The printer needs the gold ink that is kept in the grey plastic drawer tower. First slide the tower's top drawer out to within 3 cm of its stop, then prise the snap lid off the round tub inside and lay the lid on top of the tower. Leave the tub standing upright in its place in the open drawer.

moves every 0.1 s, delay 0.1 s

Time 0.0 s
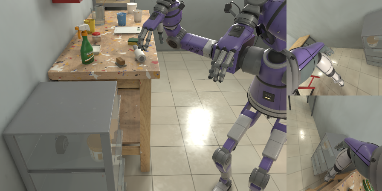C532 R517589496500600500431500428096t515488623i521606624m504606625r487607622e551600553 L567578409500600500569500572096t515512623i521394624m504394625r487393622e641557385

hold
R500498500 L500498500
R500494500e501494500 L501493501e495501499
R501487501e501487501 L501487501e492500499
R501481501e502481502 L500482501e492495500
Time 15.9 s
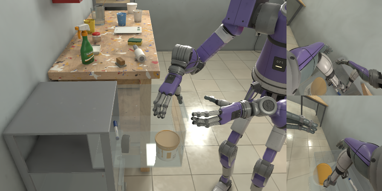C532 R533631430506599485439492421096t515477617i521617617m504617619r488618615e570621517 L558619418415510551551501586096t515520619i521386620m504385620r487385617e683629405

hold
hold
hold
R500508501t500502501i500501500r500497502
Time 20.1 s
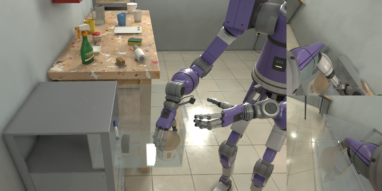C532 R532672430509599485442493419096t517487622i521609623m503603626r487599622e581628520 L560621418415511552552500585096t515520619i521386620m504385620r487385617e687629405

R497468501
R496458502t495536501m503480500r502489501
R497454503
R498452503
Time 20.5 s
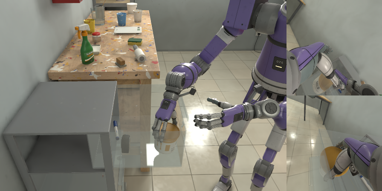C532 R531659431508598485442492419096t518488623i521610622m503604625r487600621e578626522 L560621418415510552552500585096t515520619i521386620m504385620r487385617e687629405

R499450504t493536501i498467507m503478500e486492498
R500450504
R500450504
R499451505
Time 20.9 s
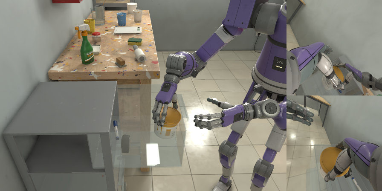C532 R531639433508598485442492419096t515488622i522609623m503603625r488600621e573623521 L560621418415510552552500585096t515520619i521386620m504385620r487385617e687629405

R498450506
R498454508t496534502
R499461508
R499472506
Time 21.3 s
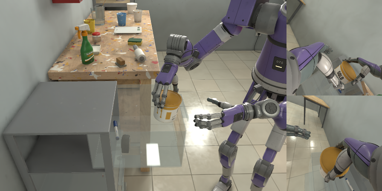C532 R531620435508598485442492419096t514487622i522609623m503603625r488600621e565617520 L560621418415510552552500585096t515520619i521386620m504385620r487385617e687629405

R499482503
R499491501
R500496500t496535502i496467506r502488502
hold
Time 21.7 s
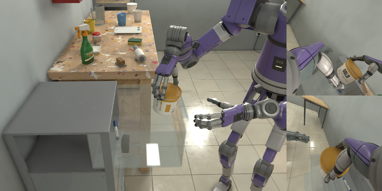C532 R530614436508598485442492419096t514486622i522609623m503604625r488600621e561614519 L560621418415511552552500585096t515520619i521386620m504385620r487385617e687629405

hold
hold
Rt496534502r501489502
L497501502
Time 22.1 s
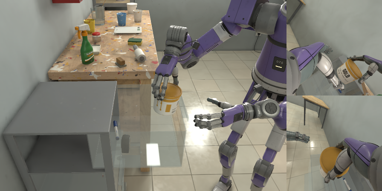C532 R530614436508598485442492419096t514486622i521609623m503604625r488600622e561614519 L560621418415511552552500585096t515520619i521386620m504385620r487385617e687629405

R500498501499500499500 L490502506
R499498501499500498500 L480503512
R498499502498500497500t496533502m503478500 L469505519e468504515
R498499501498500497500 L462506523e462504519
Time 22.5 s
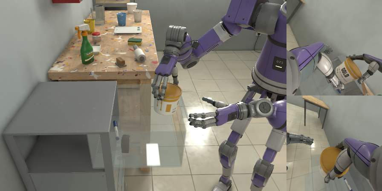C532 R530614437510598484442493419096t514486622i521609623m503604625r488600622e561614519 L555622421415510552552500585096t515520619i521386620m504385620r487385617e682630407

R499498501497500497500 L459506524
R499498501498500497500 L464506522
R499498502499500498500 L470504518
R500499501499500499500 L475504515
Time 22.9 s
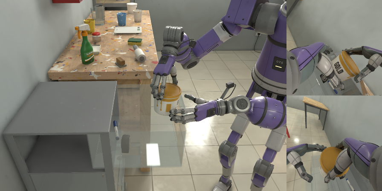C532 R530614437515597481441493419096t514486622i521609623m503604625r488600622e562615519 L539625431415510552553500585096t515520619i521386620m504385620r487385617e667631417

R500498500 L480503512
L485502510e485497509
L490501507e489496503
Rt497533502i496466506r502489501 L494501504
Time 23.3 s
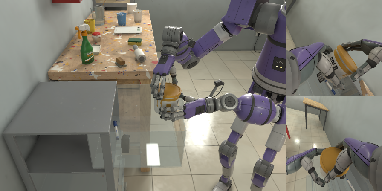C532 R530614437515597480441492419096t514486622i521609623m503604625r488600622e562615519 L531626435415510552552500585096t515520619i521386620m504385620r487385617e658630423

hold
L500500500
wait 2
Lt500495503i500506503m500504503r500505503
L500500500
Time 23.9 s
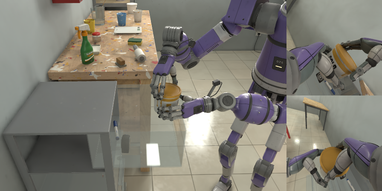C532 R530614437515597480441492420096t515486622i521609623m503604626r488600622e562615519 L530626436415511552552500585096t515520619i521386620m504385620r487385617e656630424

Lt500494503i500506503m500505503r500505503e499499496
Lt500495502i500504502m500506502r500505502
Lt500496502i500504502m500506502r500505501
Lt500496501m500505501r500505501
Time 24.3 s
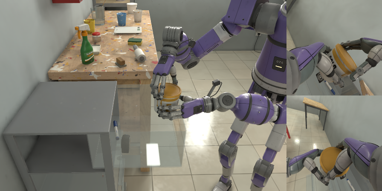C532 R530614437515597480441492420096t515486622i521609623m503604626r488600622e562615519 L530626436415511552552500585096t515514622i521393623m504391624r487392621e656629423

Lt500497501i500503501m500504500r500506500
Li500502501m500506500r500506500
Li500497499m500506500r500505500
Rm504477500r502489502 Lm500506501r500502500
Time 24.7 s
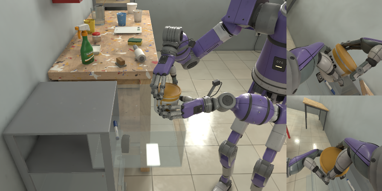C532 R530614437515597480441492420096t515486622i521609623m503604626r488600622e562615519 L530626436415511552552500585096t515511623i521395625m504399625r488400621e656629423

Lt500489503i500504501m500502500
Lt501471505i500514504m500507501r500504501
Lt502454502i499523504m500512500r500507501
Lt502451500i499526504m500515500r500508501
hold
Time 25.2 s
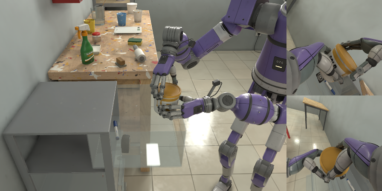C532 R530614437515597480441492420096t515486622i521609623m504604626r488600622e562615519 L530626436415510552552500585091t515506625i521399626m504401625r487401621e656629423

Lm500516500r500509501
Le499498495
Lt501454499
hold
hold
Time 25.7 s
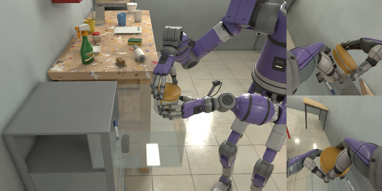C532 R530614437515597480441493420096t515486622i521609623m504604626r488600622e562615519 L530626436415510552552500585091t515506625i520399626m504401625r487401622e656629422

R500500501t497517503i497484505m502489501r501495501
Rt499500500i500499500m500500501r500500501
Rt500499500i500501500m500501500r500501500
Rt500499500r500501500
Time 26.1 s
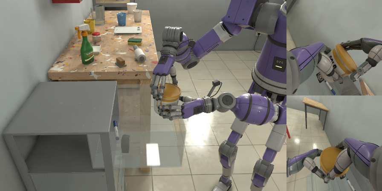C532 R530614437515597480441492419096t516484622i521611622m503606626r488602622e562615519 L530626436415511552552500585091t514506625i520399626m503401625r487401622e656629422

Rt501500500i500501499m501501499r500501500
Rt500499500i500502499m501502499r500502500
Rt500494496i500508494m501508494r500509497
R501500500t499492495i500507495m501511492r500512494
Rt499497497i500503497
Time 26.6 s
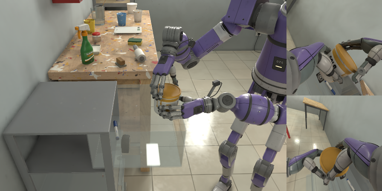C532 R529614437515597480441492420096t516480620i521614620m504610623r488606621e562615519 L530626436415511552552500585090t514506625i520399626m503401625r487401622e656629422

Rt499501499i500498501m500502499
Rt501502500i500497502m500498502
Rt502501500
Rt500501500
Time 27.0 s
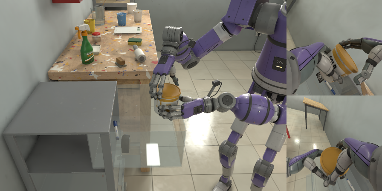C532 R530614437515597480441492420096t515478617i521616618m504617619r487616616e562615519 L530626436415511552552500585090t514506625i520399626m503401625r487401622e656629422

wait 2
Rt501500500
R501500500501500501500
R501501500502500504500
R502502500503500507500t499500500
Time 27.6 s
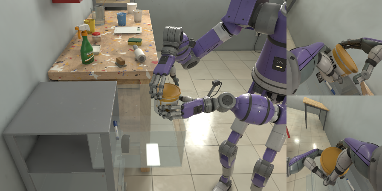C532 R530614437514597481441492419096t516479618i521615619m504616620r487616616e562615519 L530626436415511552552500585090t514506625i520399626m503401625r487401622e656629422

R504503500505500510500
R504503500505500511500
R504503500505500510500
R502503500503500507500
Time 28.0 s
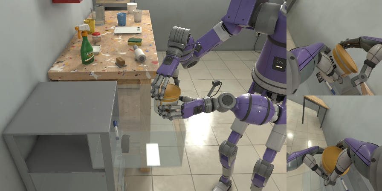C532 R530615437500599487442489419096t515479618i521615619m504616620r487616616e562614521 L530626436415511552552500585090t514506625i520399626m503401625r487401622e656629422

R501501500 Lt502455500i501522503r501509501
Ri500499500
hold
hold
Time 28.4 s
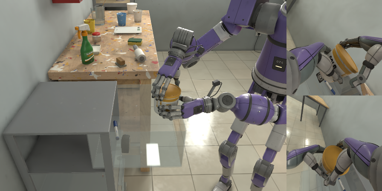C532 R531616437496599489443488419096t515479618i521615619m504616620r487616616e562615521 L530626436415511552552500585090t513506625i520400626m503401625r487401622e656629422

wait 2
L500498500
hold
L501498500
hold
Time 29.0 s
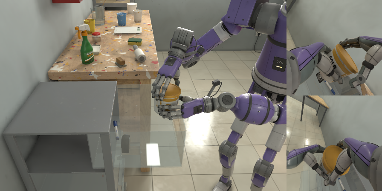C532 R531616437496599489443488419096t515479618i521615618m504616620r487616616e562614521 L530626436415511552552500585090t513506625i520400626m503401625r487401622e656629422

hold
Rt500501501i500499501m500497502r500498501
Rt500504503i500497502m500495503r500496503
Ri500496503m500495503
Ri500501500m500495503r500496503
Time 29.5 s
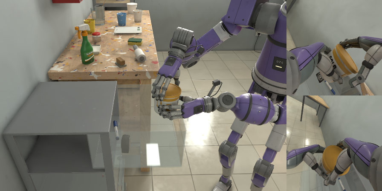C532 R531616437496599488443488419096t515480619i521614619m504613622r488614617e562614521 L530626436415511552552500585090t513506625i520400626m503401625r487401622e656629421

Rt500504503m500495503r500495503 Lt504455500i500520503r501510501
Rt500504502i500501499m500495502r500494502
Rt500503501i500496502m500499500r500495501
Rt501518504i500487505m500494501r500498501
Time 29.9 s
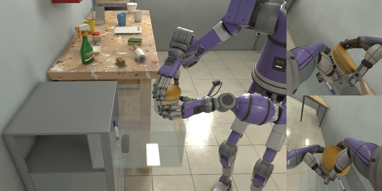C532 R531616437496599488443488419096t515482621i521615619m504610625r487608621e562614521 L530626436415511552552500585090t513506625i520400626m503401625r487401622e656629422

Rt501534504i499479506m500488501r500494502
Rt501545502i499473506m500483501r500491502 Lt505455500
Rt500539501m500483501
Ri499475505m500483501r501491502
Rr501491502
hold
Lt506456500r500510501
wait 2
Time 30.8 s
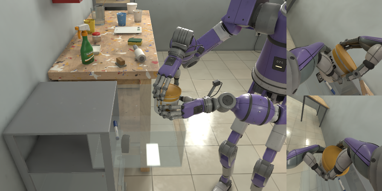C532 R531616437496599489443488418096t516493623i521611621m504608624r487605621e562614521 L530626436415510552553500585090t513506625i520400626m503401625r486401622e656629421

R500499500500501501500
R500497500
R500495500t498537500m500481502r502489502
R501493500
R501490500
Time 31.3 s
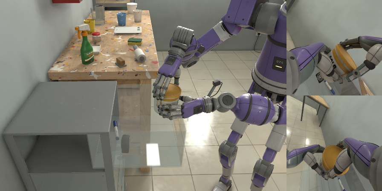C532 R531615437496599489443489418096t517492623i521612620m504609624r487607621e562614521 L530626436416510553553501585090t514506625i520399626m503401625r487401622e656629421

R500487499t496536500m501479502
R500485500
R501484500
R501485500
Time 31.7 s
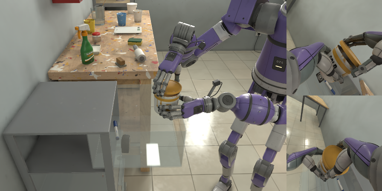C532 R531610437496599489443488419096t517493624i521613620m504610624r487607621e560612519 L530626436415511552552500585090t516506625i520399626m503401625r486402622e656629421

R501489500t494535500i500472507 Lt501456500i501521503r501509501
R500493500
hold
hold
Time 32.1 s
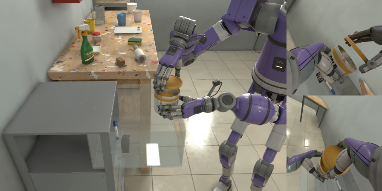C532 R531605437495599489443488419096t516493624i521613620m504610624r487607621e557610517 L530626436415511552552500585090t516506625i520400626m503401625r486402622e656629422

Rt495535500r503487503
R499500501 Lt500456500r501510501
R493500502501500500500
R484501504502500501500t495534500r502491502
R470501507503500503500
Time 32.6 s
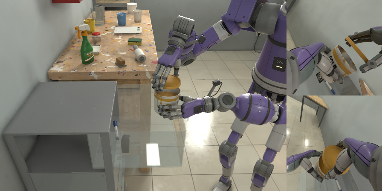C532 R529605438495599490443489419096t515494624i522613620m505610624r488608621e557610517 L530626436415511552552500585090t514506625i520400626m503401625r487402622e656629422

R457502510504501504500
R449504512505501504500
R447508512506500505500
R447513512506500505500
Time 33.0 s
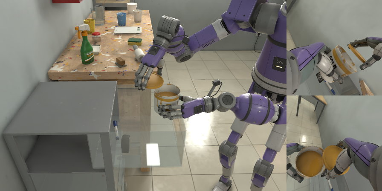C532 R511607442491599496443491419096t514494623i522613620m505610624r488608620e554605519 L530626436415511552552500585090t514506625i520400626m503401625r487402622e656629421

R447516513505501505500
R447517513505501505500t498533500i498472507r502489503
R448517512505500506500
R448518511505500506500
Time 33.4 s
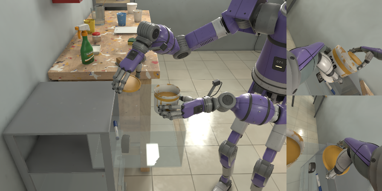C532 R489613447485599504443494418096t514494624i521614620m505610624r488608620e550601518 L530626436415511552552500585090t514506625i520400626m503401625r487402622e656629421

R449520511505501505500
R452521511504501505500
R454523511504500505500
R457523510504500504500
